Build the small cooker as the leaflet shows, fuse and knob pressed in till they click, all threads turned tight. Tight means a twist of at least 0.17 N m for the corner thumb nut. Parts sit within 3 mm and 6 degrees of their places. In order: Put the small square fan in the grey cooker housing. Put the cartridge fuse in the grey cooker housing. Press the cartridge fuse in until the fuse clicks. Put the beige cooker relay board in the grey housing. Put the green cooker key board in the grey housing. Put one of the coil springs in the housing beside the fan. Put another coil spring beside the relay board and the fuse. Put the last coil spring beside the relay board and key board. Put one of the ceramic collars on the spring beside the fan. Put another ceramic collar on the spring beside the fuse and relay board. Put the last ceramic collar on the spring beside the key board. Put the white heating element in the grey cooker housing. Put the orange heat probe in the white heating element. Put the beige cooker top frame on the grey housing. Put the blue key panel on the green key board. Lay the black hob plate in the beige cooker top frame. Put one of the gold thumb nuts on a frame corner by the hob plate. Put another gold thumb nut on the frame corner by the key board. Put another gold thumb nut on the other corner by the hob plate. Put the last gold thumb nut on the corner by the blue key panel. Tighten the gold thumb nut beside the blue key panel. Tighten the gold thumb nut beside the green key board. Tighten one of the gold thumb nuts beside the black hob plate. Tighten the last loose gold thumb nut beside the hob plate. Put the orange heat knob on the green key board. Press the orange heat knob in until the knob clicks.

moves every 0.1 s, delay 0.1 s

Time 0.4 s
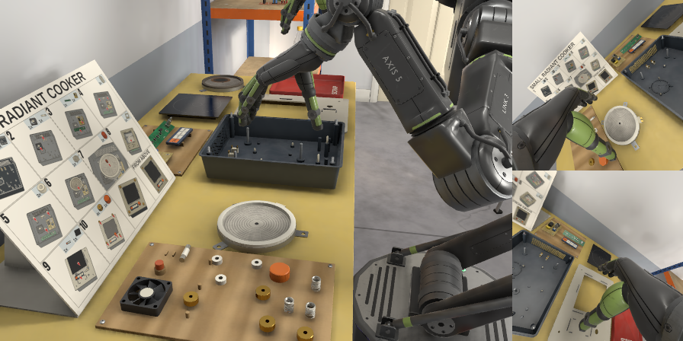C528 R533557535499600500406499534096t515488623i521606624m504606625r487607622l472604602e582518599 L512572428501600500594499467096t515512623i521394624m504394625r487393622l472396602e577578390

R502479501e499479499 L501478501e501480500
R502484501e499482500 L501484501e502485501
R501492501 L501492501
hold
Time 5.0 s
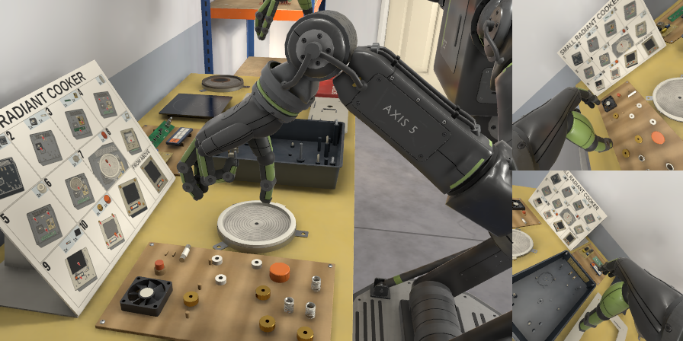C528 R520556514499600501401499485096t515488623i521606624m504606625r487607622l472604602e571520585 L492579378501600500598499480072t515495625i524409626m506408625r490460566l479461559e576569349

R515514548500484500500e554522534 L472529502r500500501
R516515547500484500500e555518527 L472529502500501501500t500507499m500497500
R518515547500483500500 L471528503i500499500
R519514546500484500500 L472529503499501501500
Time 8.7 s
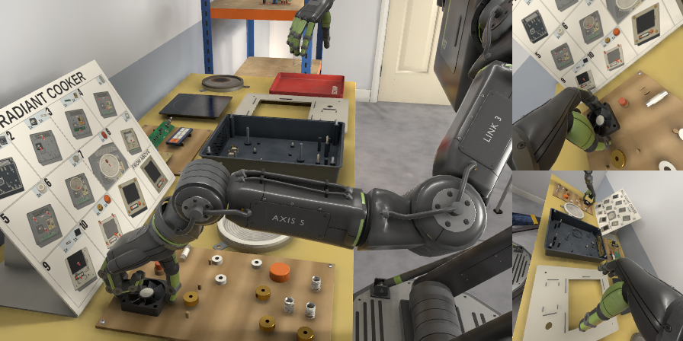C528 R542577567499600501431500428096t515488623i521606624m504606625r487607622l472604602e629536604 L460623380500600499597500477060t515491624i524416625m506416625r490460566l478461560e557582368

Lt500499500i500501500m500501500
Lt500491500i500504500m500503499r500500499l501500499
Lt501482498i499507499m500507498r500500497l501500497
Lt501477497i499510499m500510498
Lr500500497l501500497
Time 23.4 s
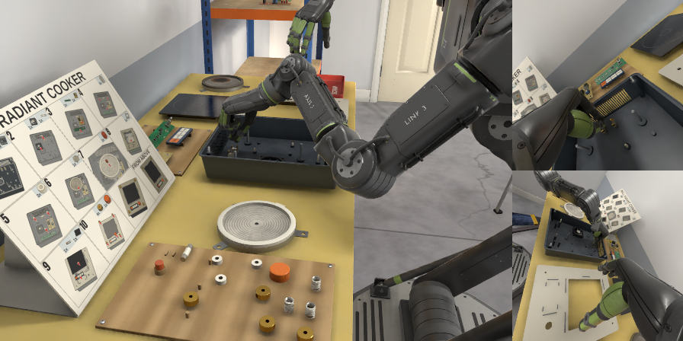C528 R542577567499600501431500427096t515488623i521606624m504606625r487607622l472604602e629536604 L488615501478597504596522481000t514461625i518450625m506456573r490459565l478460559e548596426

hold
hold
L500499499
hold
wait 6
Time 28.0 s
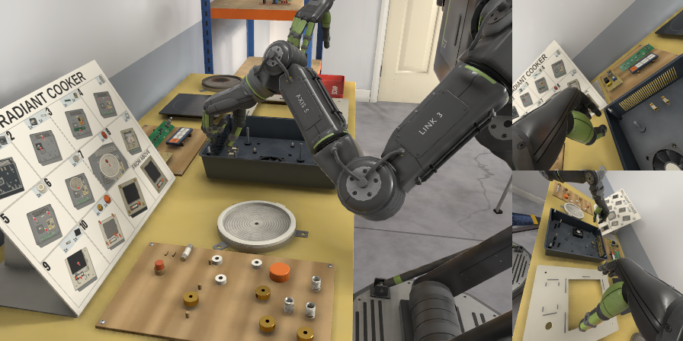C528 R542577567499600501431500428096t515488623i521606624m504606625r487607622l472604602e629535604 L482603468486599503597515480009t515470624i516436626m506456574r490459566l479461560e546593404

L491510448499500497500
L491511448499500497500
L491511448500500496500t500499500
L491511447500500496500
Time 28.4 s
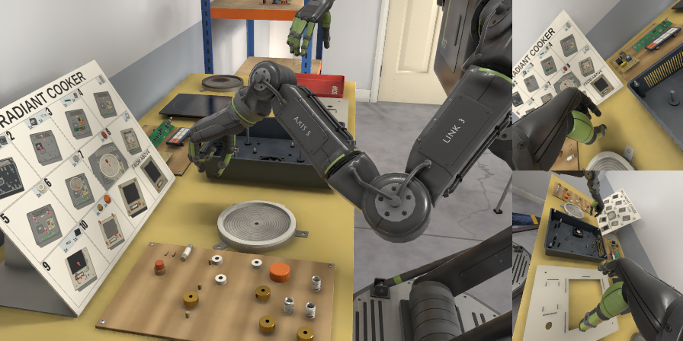C528 R542577567499600500431500428096t515488623i521606624m504606625r487607622l472604602e629535604 L478608445491600501597509479008t515469624i515436626m506456574r490459566l479461560e551591387

L492510447499500497500
L492510447499500497500
L491510449500501497500
L492510452499501497500
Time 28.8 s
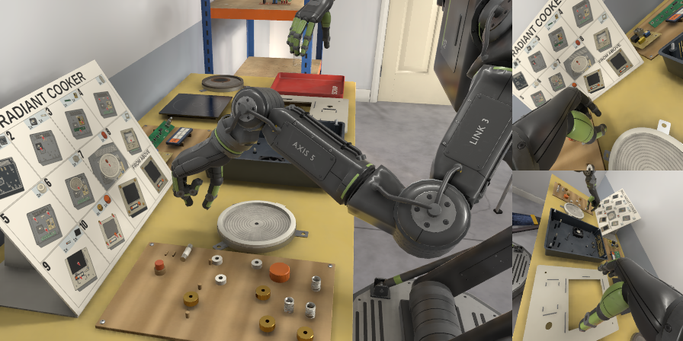C528 R542577567499600501431500428096t515488623i521606624m504606625r487607622l472604602e629535604 L474612423496600500598504478007t515469624i515436626m506456574r490459566l479461560e557587374

L493509457499500497500
L495511470
L497512484
L500509494
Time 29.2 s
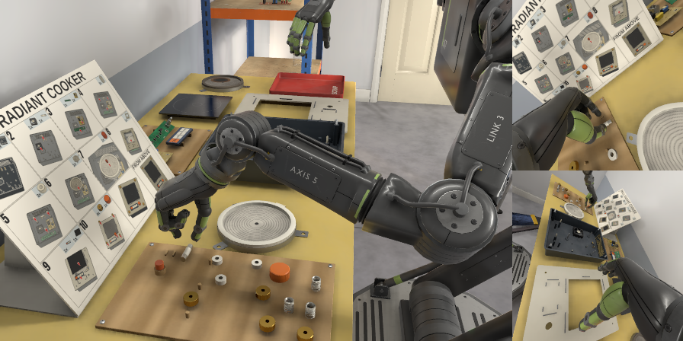C528 R542577567499600501431500428096t515488623i521606624m504606625r487607622l472604602e629535604 L472617407500600500597500478007t515468624i515436626m506456574r490459566l479461560e561583367

hold
hold
hold
L502503499500501499500
L503508499
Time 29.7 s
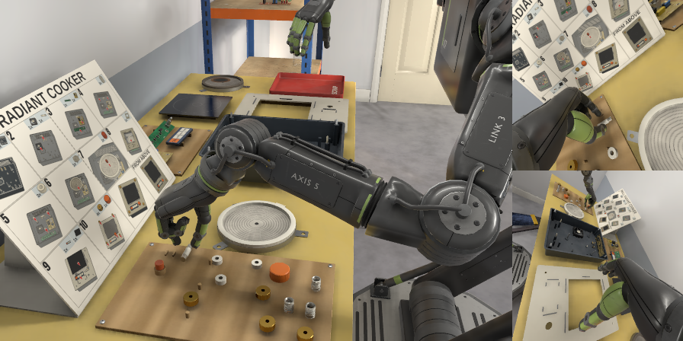C528 R542577567499600501431500428096t515488623i521606624m504606625r487607622l472604602e629535604 L472619407500600499597500478007t515468624i515436626m506456574r490459566l479461560e561583366

L502510499
L501508500
L501505500
hold
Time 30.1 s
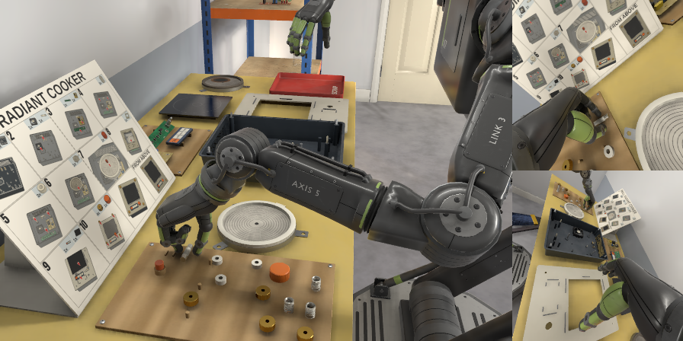C528 R542577567499600501431500428096t515488623i521606624m504606625r487607622l472604602e629535604 L472623406500600499597499477007t515468624i515436626m506456574r490459566l479461560e562584367

hold
L501499500t500495500i500505500
hold
Lt500495500i501505500
Lt500495500i501506500
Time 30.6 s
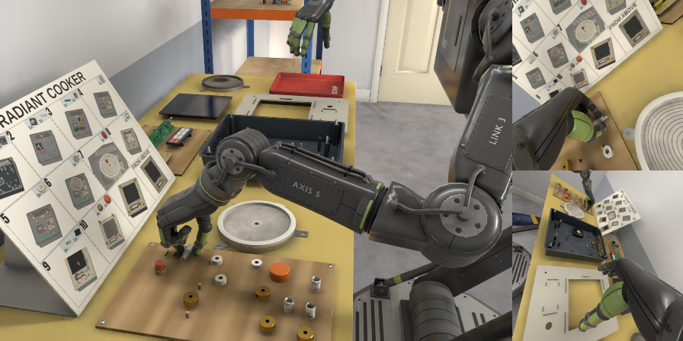C528 R542577567499600501431500428096t515488623i521606624m504606625r487607622l472604602e629535604 L472623406500600499597500477003t515465624i515439626m506456574r490459566l479461560e562584367

Lt500496500i501505500
Lt500499500i500502500
Lt501496498i501506497m500500499l500500499
Lt501493497i501509496m500500497r500500497l500500498
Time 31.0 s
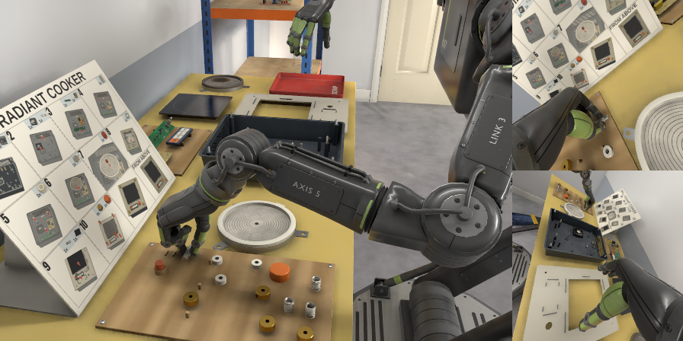C528 R542577567499600501431500428096t515488623i521606624m504606625r487607622l472604602e629535604 L472623406500600499597500477000t515463625i516442627m506456574r490459566l479461560e562584367

L501499500i501508497l501500497
L501495500t501491498i501508498m500500497r500500497
L500491500m500500497r500500497l501499497
L500489499m500500497
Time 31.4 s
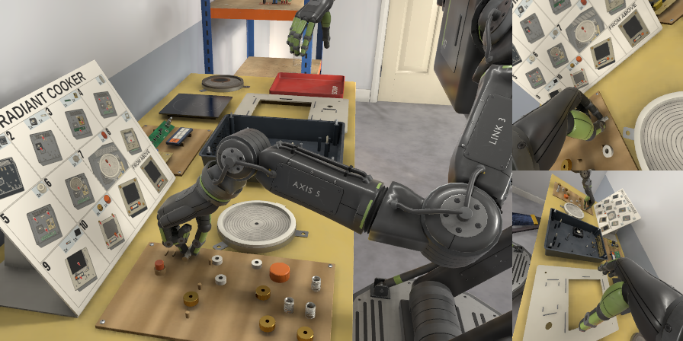C528 R542577567499600501431500428096t515488623i521606624m504606625r487607622l472604602e629535604 L472623407501600499597499477000t515462624i516444626m506456572r490460563l479461557e562584367

L501490499m500500497r500500497
Lt500495498i501507498m500500497r500499497l500499498
Lt500494498m500500497
L500499500m500500497r500499497l500500498
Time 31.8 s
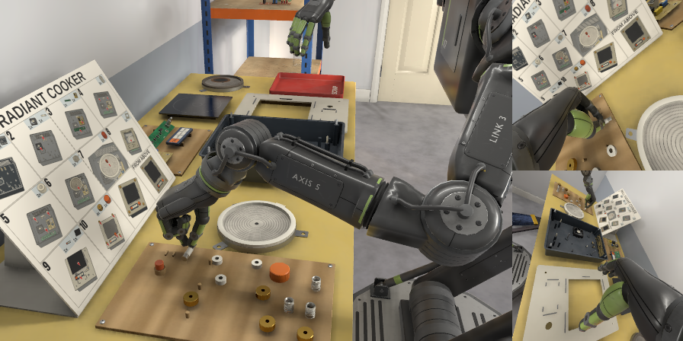C528 R542577567499600501431500428096t515488623i521606624m504606625r487607622l472604602e629535604 L472619406500600499597500477000t516458624i517447625m506456568r490459560l479460554e562583366

Li501507498m500500497l500499498
hold
Li501507497m500499498r499499499
Lt501494498i501506498m500499500
Lt500501499i500498499m500500504r500500503l500500501
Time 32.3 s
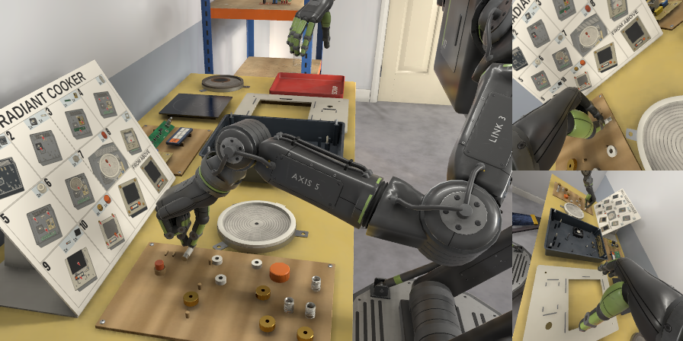C528 R542577567499600501431500428096t515488623i521606624m504606625r487607622l472604602e629535604 L472619407500600499597499477000t515459624i517449625m506455563r490458557l479459552e562583366

Lt500508500i499491500m500503506r500501504l501502505
Lt500510500i499489500m500501505r500502508l500501504
Lm500500503l501502506
Li499495501m500500502r500501505l500501504
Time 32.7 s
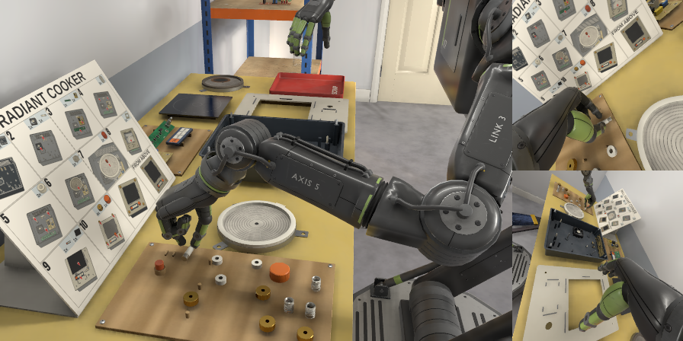C528 R542577567499600501431500428096t515488623i521606624m504606625r487607622l472604602e629535604 L472619407500600499597499477003t515467624i516440625m507457569r490460563l479460556e562583366

L501500499500502500500m500500502
L501503499500504501500m500500502
L501505499500505501500m500500502
L502506500499505500500m500500502
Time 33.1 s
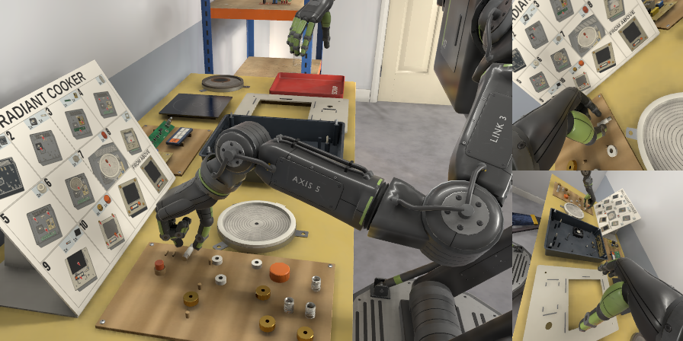C528 R542577567499600501431500428096t515488623i521606624m504606625r487607622l472604602e629535604 L472620406500600499596500473008t515469624i515436626m507457572r490460566l479461559e562583366

L501507500499504500500m500500502
L501507500
L501506500
hold
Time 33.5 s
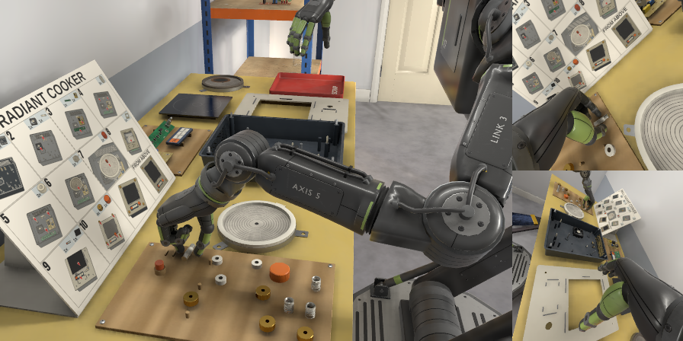C528 R542577567499600501431500428096t515488623i521606624m504606625r487607622l472604602e629535604 L472623406500600499595500469008t515469624i515437626m507457574r490460566l479461559e563583366

hold
hold
Lt500497501i501505500
hold
Lt500496500i501505500
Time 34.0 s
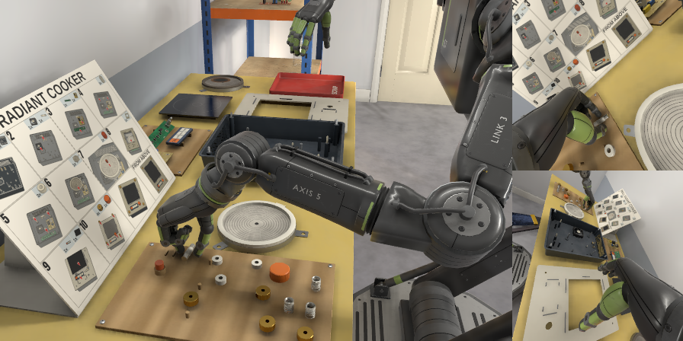C528 R542577567499600501431500428096t515488623i521606624m504606625r487607622l472604602e629535604 L472623406499600499595500469006t515468624i515438626m507457574r490460566l479461559e563584366

Lt500495500i501506500
Lt500495500i501506500
Lt500496500i501508499
hold
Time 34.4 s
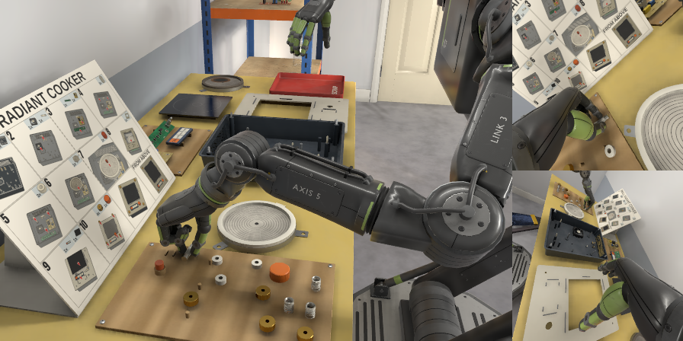C528 R542577567499600501431500428096t515488623i521606624m504606625r487607622l472604602e629535604 L472623407499600499595501469000t515464625i516442627m507457574r490460566l479461559e563584366

Lt500495498i501508497r500500499
Lt500492497i501510496m500500497r500500497l501499498
hold
Lm500500497r500500497l501500497
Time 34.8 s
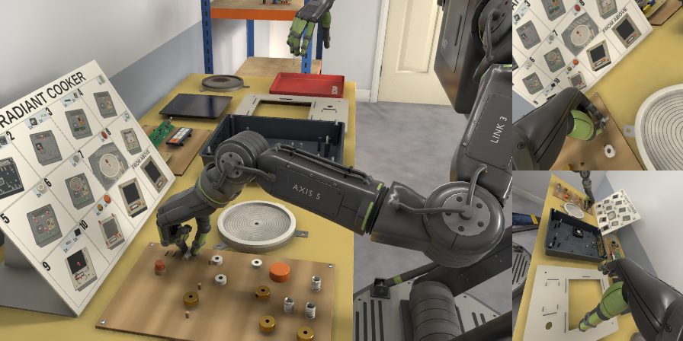C528 R542577567499600501431500428096t515488623i521606624m504606625r487607622l472604602e629535604 L472623407499600499595500469000t515463624i516444626m507457572r490460565l479461558e563584366

Lt501493498m500500497r500500497l500500498
Lm500500497l500500498
Lm500500497r500500497l500500498
hold
Li502508498m500500497r500499498l500499498
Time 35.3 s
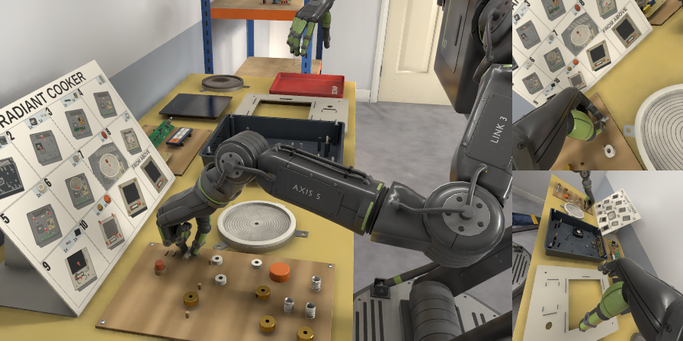C528 R542577567499600501431500428096t515488623i521606624m504606625r487607622l472604602e629535604 L472623407499600499595500469000t515463624i516444626m507457568r490460561l479461555e563584366

L502499499t500494498i501507498m500499498
L502497499
L501495500t501495499r500499499
L500492500m500500501r500499500
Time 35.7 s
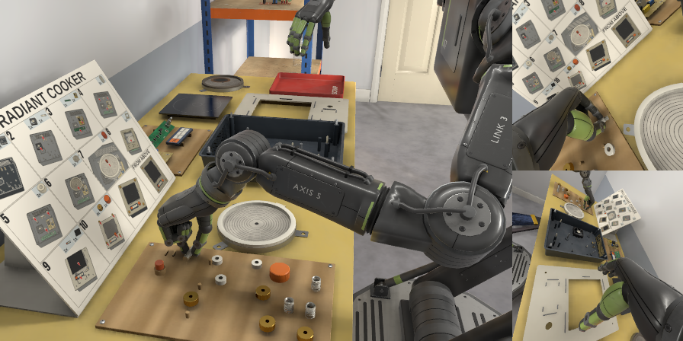C528 R542577567499600501431500428096t515488623i521606624m504606625r487607622l472604602e629535604 L473623406500600498595500469000t515463624i516444626m507456566r490459559l478460553e563583366

L500490500i501506498l500500501
L500492499
Lm500500501r500500501
L501498500i501505499
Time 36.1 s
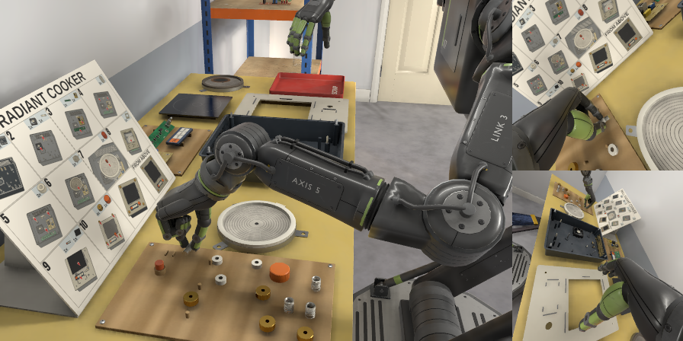C528 R542577567499600501431500428096t515488623i521606624m504606625r487607622l472604602e629535604 L472620406500600498595500469000t515464625i516445626m507456567r490459559l478459554e562583365

hold
hold
L501489502
L502478507501500501500
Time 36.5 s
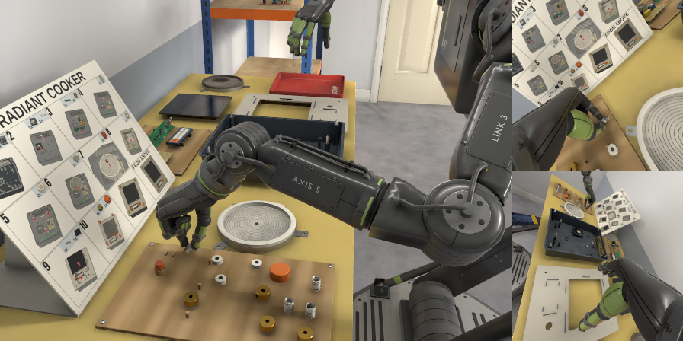C528 R542577567499600501431500428096t515488623i521606624m504606625r487607622l472604602e629535604 L473620407500600498595500469000t516463624i516446626m507456567r490459560l478459554e562582365

L503475520501499502500t500497499i501504499m500500501
L506480533501499502500
L508486544502499502500
L509490548502498503500i500504498
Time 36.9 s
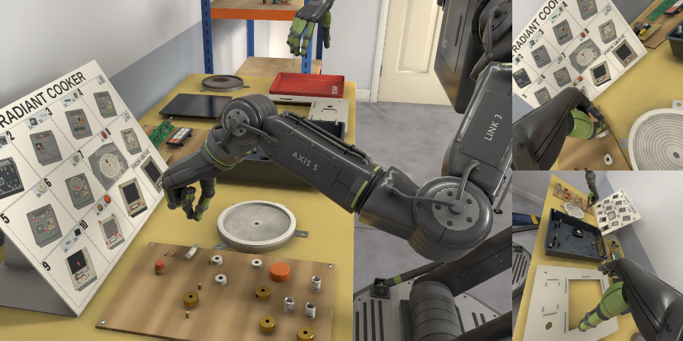C528 R542577567499600501431500428096t515488623i521606624m504606625r487607622l472604602e629535604 L474610417497600500595503470000t516460624i517448626m507456568r490459560l478459554e559582367

L509491550502498503500
L508491549502499503500e486510525
L508492549502499503500
L509492549502498503500l501500501
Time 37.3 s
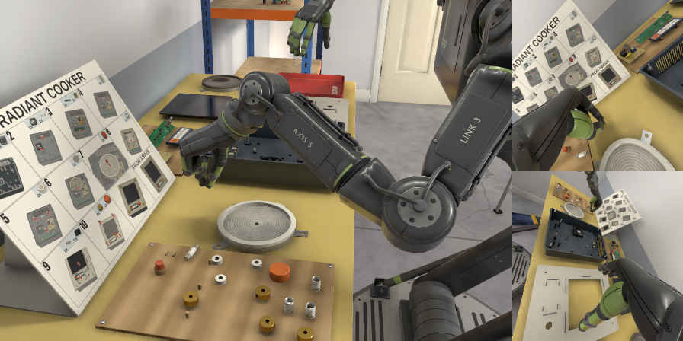C528 R542577567499600501431500428096t515488623i521606624m504606625r487607622l472604602e629536604 L478607439493600503596508473000t516461624i517449625m507456568r490459560l478459554e554587377

L509491549502498503500
L509492549501499504500
L509492549501499504500
L509492549502498503500
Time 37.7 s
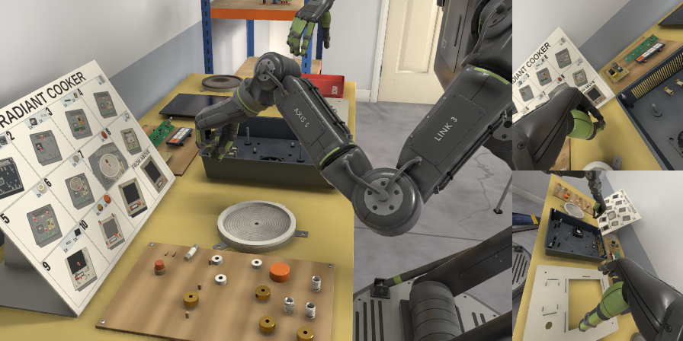C528 R542577567499600501431500428096t515488623i521606624m504606625r487607622l472604602e629536604 L481604460487599505596513475000t516461624i517449625m507456568r490459560l479459555e549592392

L509491549502498503500
L509492548502499503500
L509493548502499503500e493499538
L508497545502498503500e496498535
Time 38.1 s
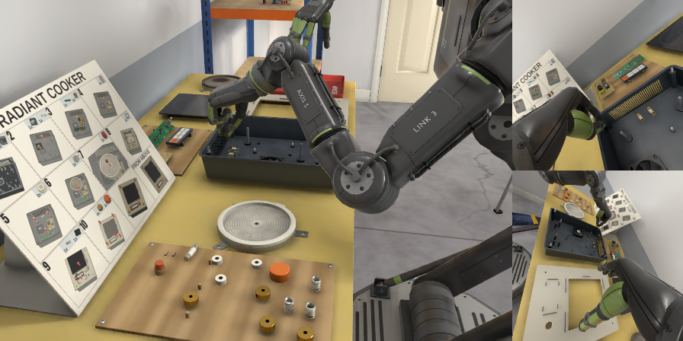C528 R542577567499600501431500428096t515488623i521606624m504606625r487607622l472604602e629536604 L485601482483598507596518478000t516461624i517449625m507456568r490459560l479459555e545594410

L507506540502498503500
L506515533501499503500
L505523522501500502500
L503526513501500501500i501503499
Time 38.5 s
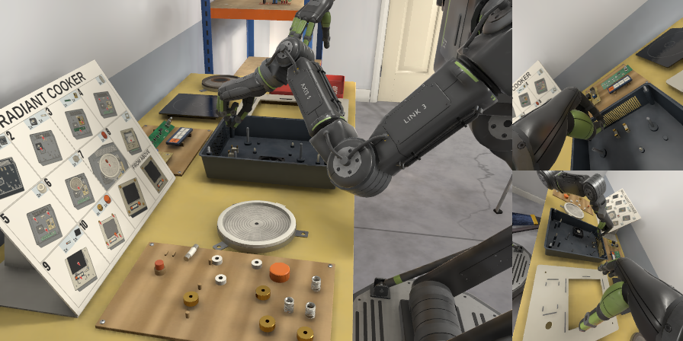C528 R542577567499600501431500428096t515488623i521606624m504606625r487607622l472604602e629535604 L487605499479597508596522481000t516461624i517449625m507456568r490459560l479459555e545594423

L502526505
L501521501
L501512499
hold
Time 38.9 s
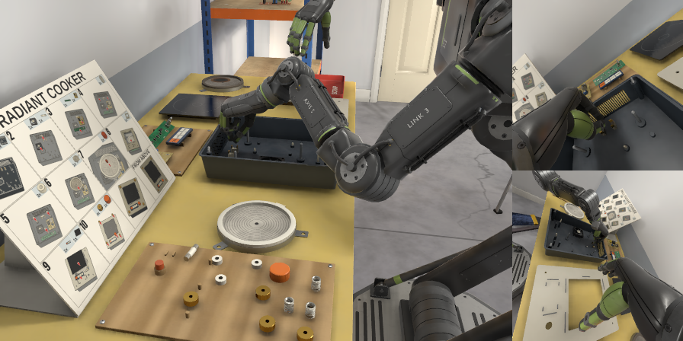C528 R542577567499600501431500427096t515488623i521606624m504606625r487607622l472604602e629535604 L488615501479597509596522481000t516461624i517449625m507456568r490459560l479459555e549597424

hold
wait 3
L500499498
hold
hold
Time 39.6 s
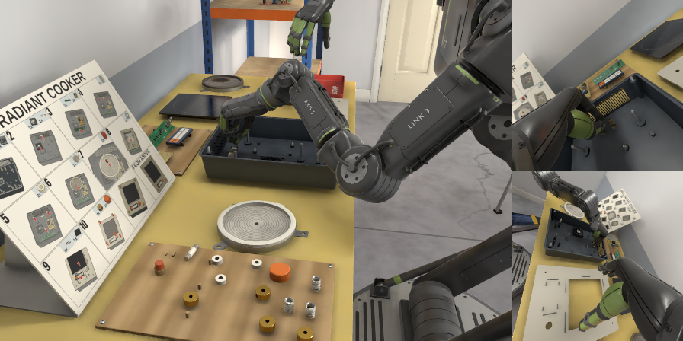C528 R542577567499600501431500428096t515488623i521606624m504606625r487607622l472604602e629535604 L488616501479597509596523481000t516461624i517449625m507456568r490459560l479459555e550598424

hold
L500486499t500500499i499500500r500500501
L500473497500501500500t499511501i498488502m500501503r500500502l500500502e489492500
L499464489499505500500t499522501i498476501m499501505r500499503l501502503e485488491
L498464480498510500500t500524501i499474500m499500505r499499503l500501504
